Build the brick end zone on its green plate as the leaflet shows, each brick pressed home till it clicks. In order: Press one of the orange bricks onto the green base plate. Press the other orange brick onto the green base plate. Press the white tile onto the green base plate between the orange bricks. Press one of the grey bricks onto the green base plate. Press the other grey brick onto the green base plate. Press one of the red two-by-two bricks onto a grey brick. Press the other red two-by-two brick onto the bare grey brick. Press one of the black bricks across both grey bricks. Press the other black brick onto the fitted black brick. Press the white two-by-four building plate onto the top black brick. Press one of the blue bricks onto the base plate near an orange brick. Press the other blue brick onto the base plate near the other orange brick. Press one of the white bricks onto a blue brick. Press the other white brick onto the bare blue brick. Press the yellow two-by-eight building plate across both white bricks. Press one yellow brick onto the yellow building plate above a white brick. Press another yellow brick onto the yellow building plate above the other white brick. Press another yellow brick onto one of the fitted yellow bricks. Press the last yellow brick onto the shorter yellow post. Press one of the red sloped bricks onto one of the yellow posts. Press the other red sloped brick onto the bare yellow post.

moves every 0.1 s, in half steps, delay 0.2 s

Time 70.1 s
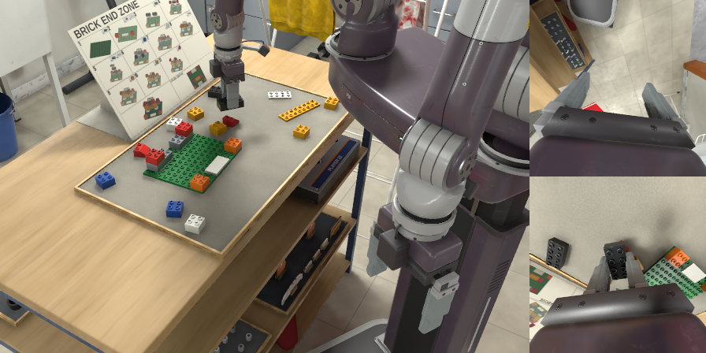C538 R479687562501600501542501409030e497566547 L547643368500600499549500413094e570524391

R424490418498446502500
R422498418498446502500
R420502418498450502500
R425504421498458502500
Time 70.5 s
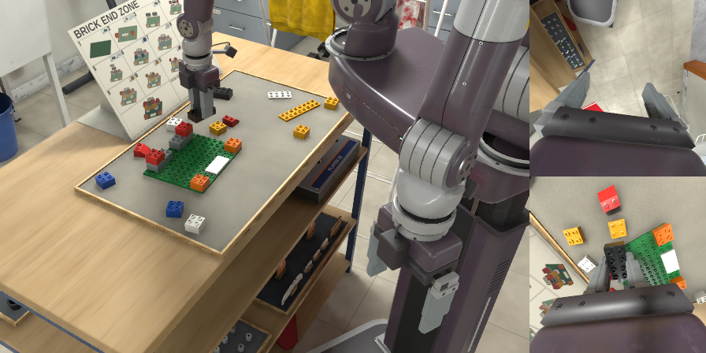C538 R462684544501600501574500433030e487564532 L547642368500600499549500413094e569524391

R444518438498470502500
R465532459498482500500
R481532481
R494524494500498502500
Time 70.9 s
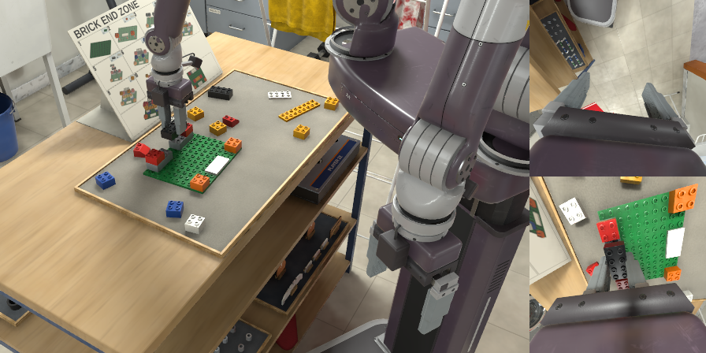C538 R448686529501600500590499455030e479568520 L547643368500600499549500413094e570524391

R502514498
hold
R502502500
hold
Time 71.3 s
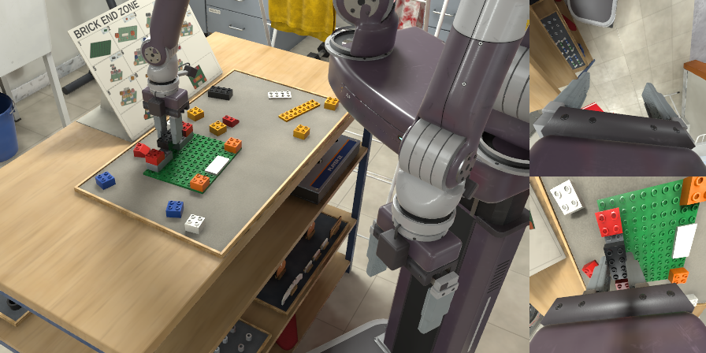C538 R447691528500600500590500457030e477573519 L547642368500600499549500413094e570524391

hold
R500504498
R500506498
R500508496
R498512496
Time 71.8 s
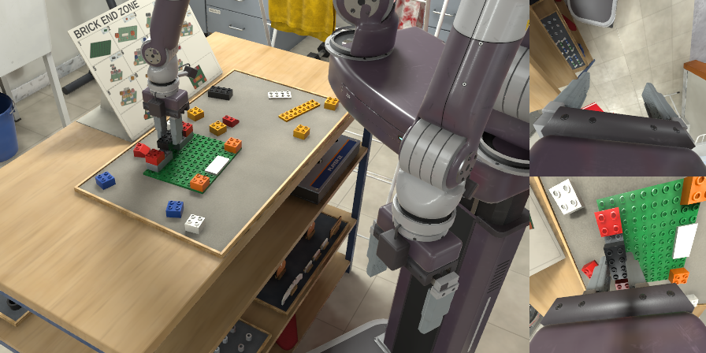C538 R446691527500600500590500457030e477573518 L547643368500600499549500413094e570524391

R500514498
R500512498
R500518500
R502522500
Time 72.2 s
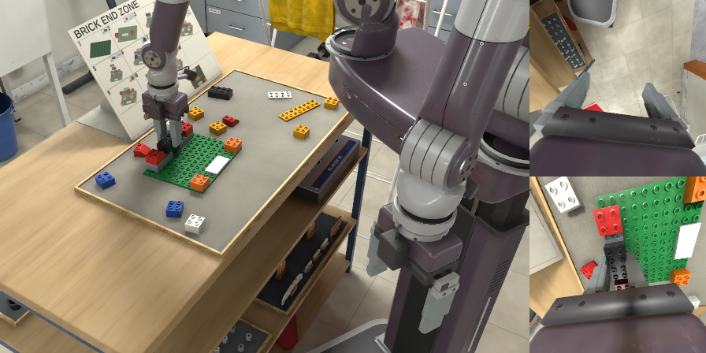C538 R446692527500600500591500458030e477575518 L547642368499600499549500413094e569524391

hold
hold
R502510500
R502504500
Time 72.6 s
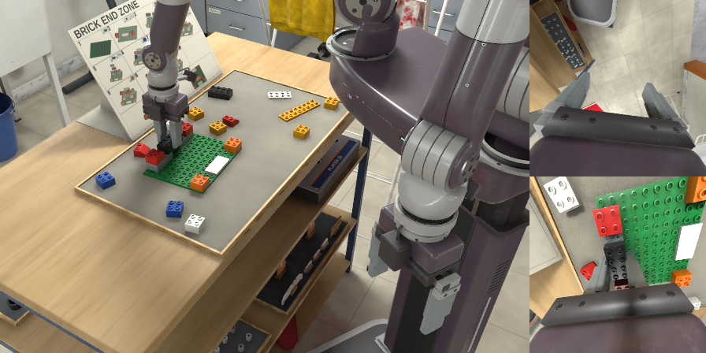C538 R446693527500600500591500458030e476576518 L547643367499600500549500413094e569524391

R500502500
hold
hold
hold
R502502500500500500516
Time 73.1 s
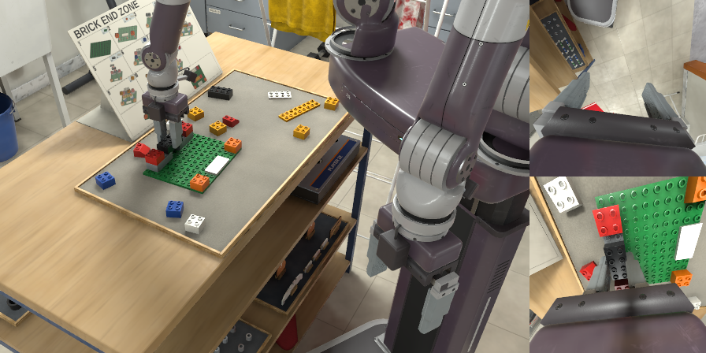C538 R446693527500600500590500457030e477575518 L547642368499600499549500413094e570524391

hold
hold
hold
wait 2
R502474504500502500497
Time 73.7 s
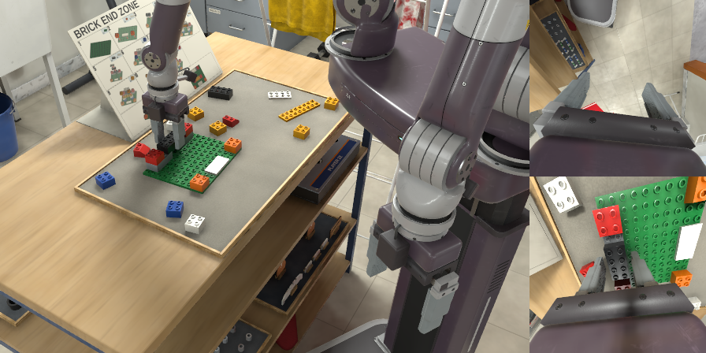C538 R446693527500600500591500457046e476575518 L547642368500600499549500413094e570524391

R505450514500506500500
R519454547500522500500
R534472585500540500500
R541488603498552500500
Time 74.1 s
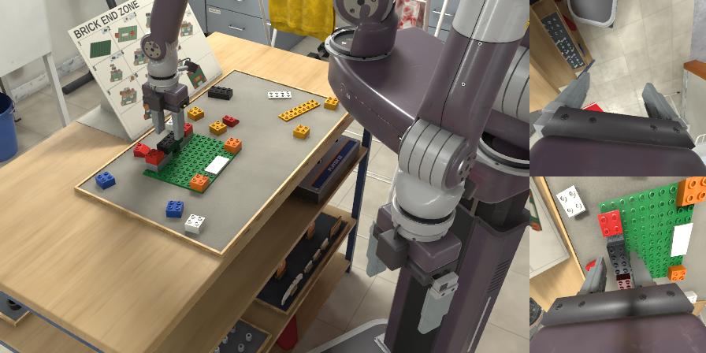C538 R447686530500600501589500454043e478570519 L547643368500600499549500413094e569524391

R541496607500562498500
R541502603500568498500
R539506599502568500500
R539510599502570500500
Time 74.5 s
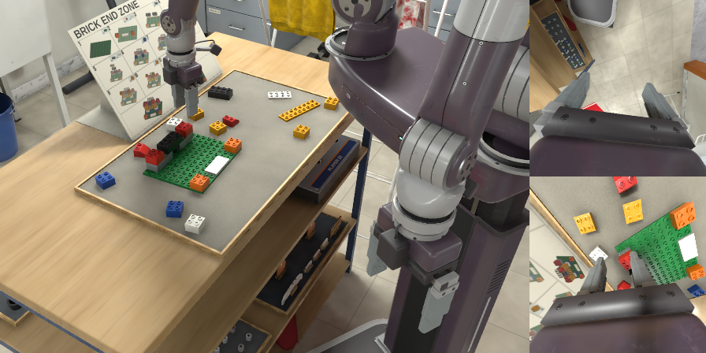C538 R455684552500600500562500421043e485567533 L547642368499600499549500413094e570524391

R539514601500570498500
R539516603500568498500
R539520603502564498500
R537524595502554500500
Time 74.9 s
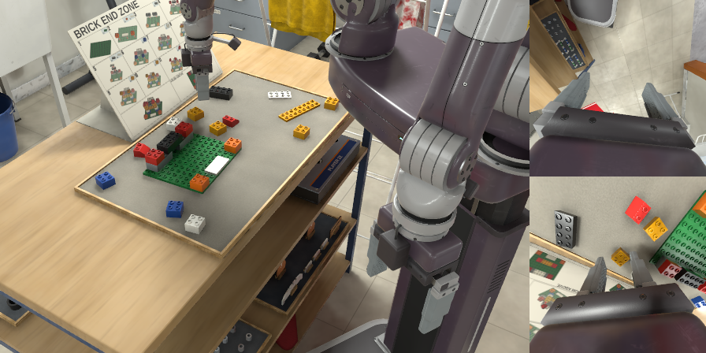C538 R464686574500600499514499401043e492571547 L547642368499600500549500413094e570524391

R532526580502542500500
R524528560502528500500
R515528539502516500500
R509518519
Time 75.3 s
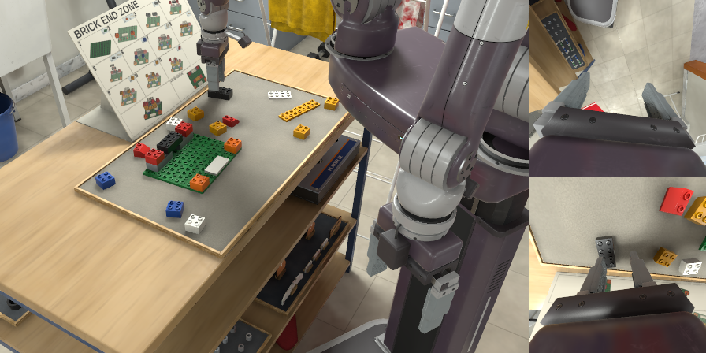C538 R471690593500600499477499403043e499581558 L547642368499600499549500413094e570524391

hold
R500500500502500500500
R500500500
R500502500
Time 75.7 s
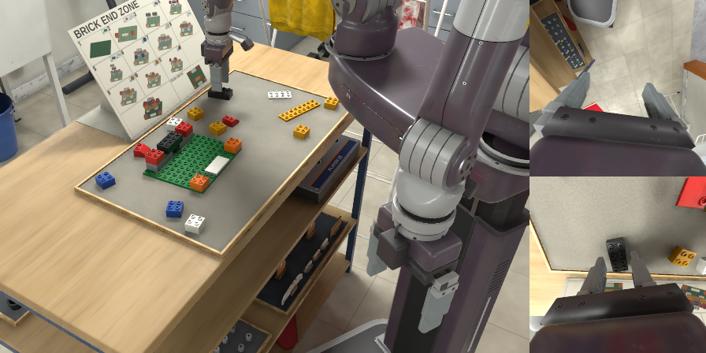C538 R473693597500600499472499404043e501586560 L547642368499600499549500413094e570524391

R502512498
R500520498
R500524498
R502524498500502500497
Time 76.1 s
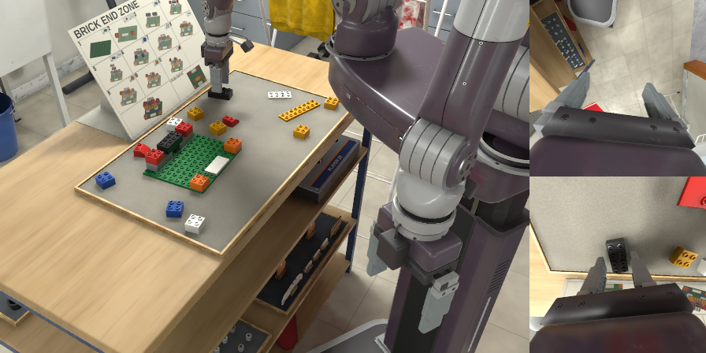C538 R473695597500600500472500404043e501587560 L547642368499600499549500413094e570524391

R502518500
R500510500502500500497
hold
R502502498500500500497
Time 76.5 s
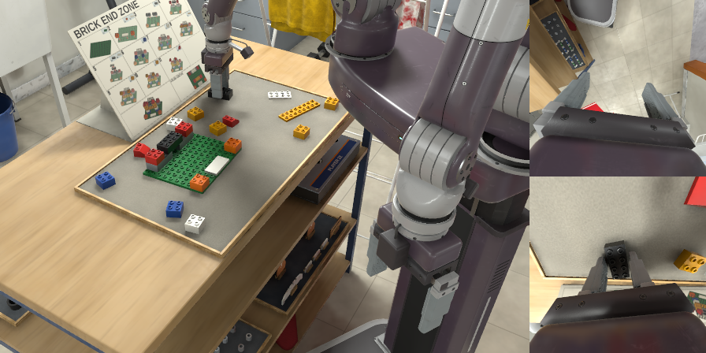C538 R472699597500600500471500404037e500591560 L547642368499600499549500413094e570524391

hold
R500502500500500500497
hold
R500500498500500500497
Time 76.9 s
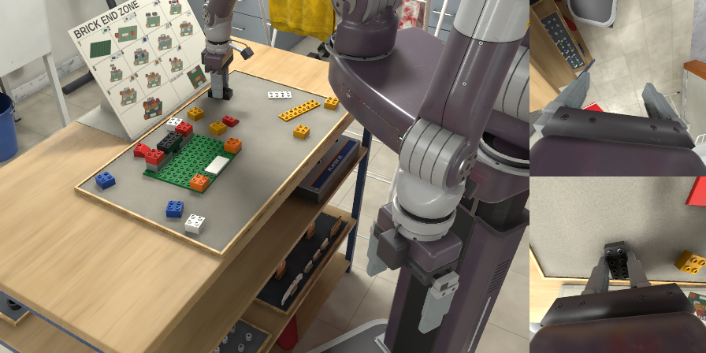C538 R472699597500600500471500404031e500591560 L547642368499600499549500413094e570524391

hold
hold
R499476490500496500490
R492452473500488500490
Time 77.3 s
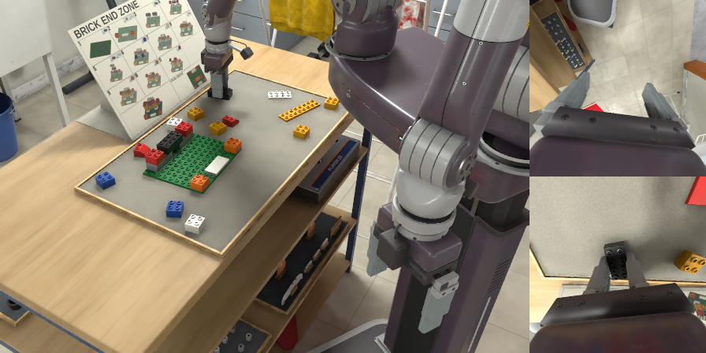C538 R472699597500600500471500404031e500591560 L547642368500600499549500413094e570524391

R478448440500472500490
R466458409500456500500
R459466395500442500500
R460472391498434500500
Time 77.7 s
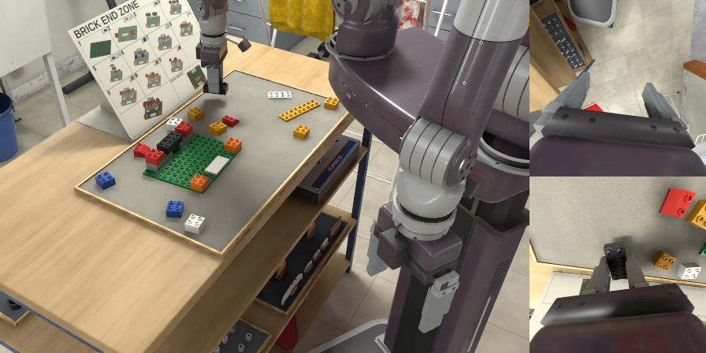C538 R469690588500600501486501401030e498581557 L547642368500600499549500413094e569524391

R461476393498428500500
R461480395498426500500
R461486395498426500500
R461490393498426500500e462478437 Le502500500
